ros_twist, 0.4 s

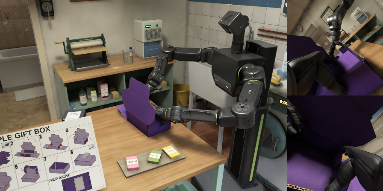R 600 -77 66, 4 14 -99, 99 10 5, 81, tips 13 -31 89, 18 110 90, 3 111 91, -10 111 88, -26 105 70. L 563 94 80, 21 -45 -87, -31 81 -50, 81, tips 13 8 103, 17 -89 104, 4 -90 105, -10 -90 102, -23 -88 85. Base. Camera 922 1257 765, -22 -89 -41, -97 25 -3

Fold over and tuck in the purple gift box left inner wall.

right_twist: {linear: {x: 0.000, y: 0.000, z: 0.000}, angular: {x: 0.00, y: 0.00, z: 0.00}}
right_gripper: {position: 0.081}
right_thumb: {thumb_x: 0.000, thumb_y: 0.000, thumb_z: 0.000}
right_index: {index_x: 0.000, index_y: 0.000, index_z: 0.000}
right_middle: {middle_x: 0.000, middle_y: 0.000, middle_z: 0.000}
right_ring: {ring_x: 0.000, ring_y: 0.000, ring_z: 0.000}
right_little: {little_x: 0.000, little_y: 0.000, little_z: 0.000}
left_twist: {linear: {x: 0.000, y: -0.001, z: 0.002}, angular: {x: -0.02, y: 0.03, z: -0.04}}
left_gripper: {position: 0.066}
left_thumb: {thumb_x: 0.001, thumb_y: -0.009, thumb_z: 0.005}
left_index: {index_x: -0.001, index_y: 0.037, index_z: 0.003}
left_middle: {middle_x: 0.001, middle_y: 0.039, middle_z: -0.001}
left_ring: {ring_x: 0.000, ring_y: 0.044, ring_z: 0.000}
left_little: {little_x: 0.000, little_y: 0.024, little_z: 0.010}
cmd_vel: {linear: {x: 0.000, y: 0.000}, angular: {z: 0.000}}
